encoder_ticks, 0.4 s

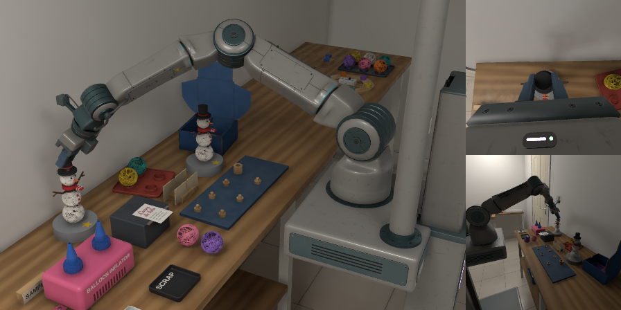R joints 4 61 52 73 97 -49 67, 766 254 218, 58 3 -82, 5 -100 0, 28. Torso joints 590. Base. Camera -260 1284 952, 41 -79 -46, -89 -46 -1
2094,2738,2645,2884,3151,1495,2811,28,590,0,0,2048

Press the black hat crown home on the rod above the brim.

2090,2747,2636,2886,3141,1505,2822,16,589,0,0,2048
